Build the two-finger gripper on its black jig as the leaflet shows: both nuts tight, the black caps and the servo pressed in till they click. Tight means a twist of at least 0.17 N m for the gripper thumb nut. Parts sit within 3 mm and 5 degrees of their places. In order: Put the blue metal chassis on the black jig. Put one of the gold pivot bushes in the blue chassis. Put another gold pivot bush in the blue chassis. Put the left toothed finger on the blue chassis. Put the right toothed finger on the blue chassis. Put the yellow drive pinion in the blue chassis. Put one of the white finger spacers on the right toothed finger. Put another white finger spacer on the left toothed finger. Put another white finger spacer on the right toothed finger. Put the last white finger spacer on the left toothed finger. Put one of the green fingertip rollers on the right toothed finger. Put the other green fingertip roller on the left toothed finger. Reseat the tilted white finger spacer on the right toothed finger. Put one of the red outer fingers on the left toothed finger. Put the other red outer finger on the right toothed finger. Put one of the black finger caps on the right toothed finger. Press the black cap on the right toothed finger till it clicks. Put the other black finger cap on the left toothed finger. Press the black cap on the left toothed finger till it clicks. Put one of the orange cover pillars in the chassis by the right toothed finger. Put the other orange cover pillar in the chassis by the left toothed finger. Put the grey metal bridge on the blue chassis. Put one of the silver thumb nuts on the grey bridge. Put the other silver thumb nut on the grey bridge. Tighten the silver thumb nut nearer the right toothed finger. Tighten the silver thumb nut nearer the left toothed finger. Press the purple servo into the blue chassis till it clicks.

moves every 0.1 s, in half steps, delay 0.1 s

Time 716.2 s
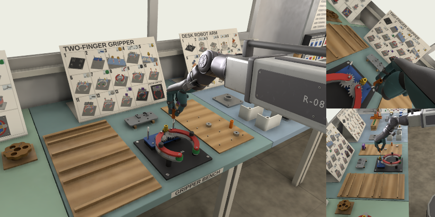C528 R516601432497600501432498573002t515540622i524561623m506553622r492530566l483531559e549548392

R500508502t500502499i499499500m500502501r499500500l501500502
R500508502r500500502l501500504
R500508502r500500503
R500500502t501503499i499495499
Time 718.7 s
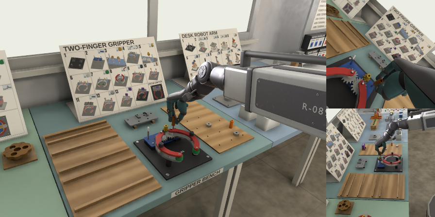C528 R516609432497600501432498573003t515539622i523561623m506554623r492530569l483531562e549555392

R500512502
R500512500
R500510500
R500510502
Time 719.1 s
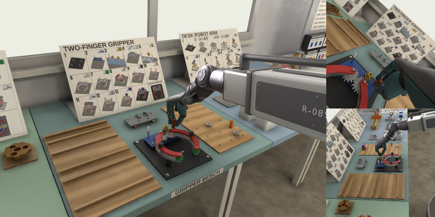C528 R516612432497600500432498573003t515539622i523561623m506554623r492530569l483531562e549557392

R500510502
hold
hold
R500502502t500502499r500499500
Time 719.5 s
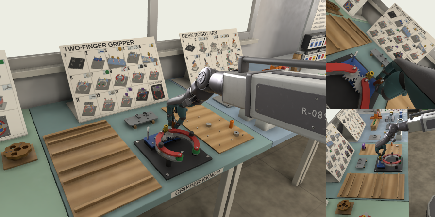C528 R516613432497600501432498573003t515539622i523561623m506554623r492530569l483531562e549558392

Rt500501500i500499500m500501500r500499500l500500501
R500502502t501500500i500501500m500501500r500500499l500500499
Rt500499500r500501499l500500499
R500504500i500501500m500501500
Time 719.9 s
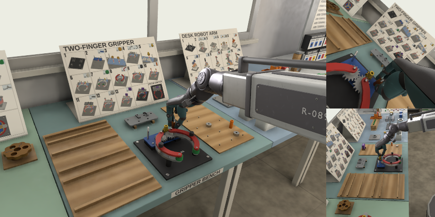C528 R516613432497600501432498573006t515538622i524563623m506555623r492530569l482531561e549559393

Rt500499500i500501500m500502500l500500501
Rt500498500i500502500m500503500
R500496502t500494500i500505500m500507500r500500501l500500502
R500478502t500492500i500507500m500510500r500501503l501500504
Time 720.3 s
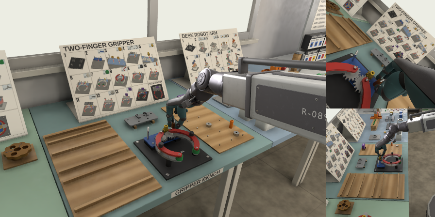C528 R516613432497600501432498573011t515535622i524565623m506559623r492530570l482531562e549559392

R502460502t500493500i500504500l500501505
R508442503500506500500i500501500r500501503l500501506
R519430508500512500500i500498500r500501503l500501505
R544432514500514500500
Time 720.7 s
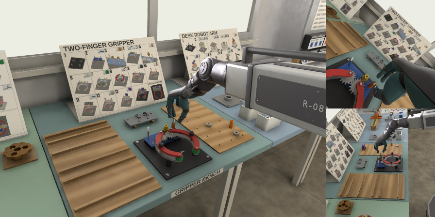C528 R518601433497600501435498576024t515529622i524569623m506567623r492532575l482532568e550548392

R569444521498516500500i500498500r499500502
R584464527498516498500l500501502
R593486530500516498500
R597498530500516498500r500500501
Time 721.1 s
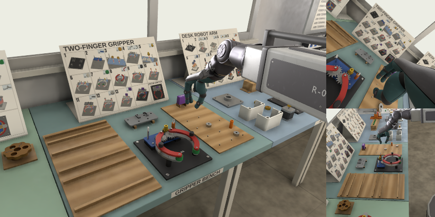C528 R536593438497600500445498584023t515529622i524567623m506567623r491532577l481532570e563541393

R597502530500516498500
R597506530500516498500
R597510530500516498500
R591526528500516498500l501500500
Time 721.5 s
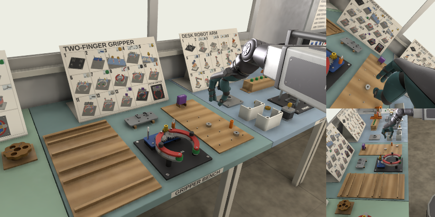C528 R557594444498600500456499590023t515529622i524567623m506567623r491532578l481532571e578542397

R582544525500516498500
R559558520500516498500
R536566513500514498500
R517558506500510498500
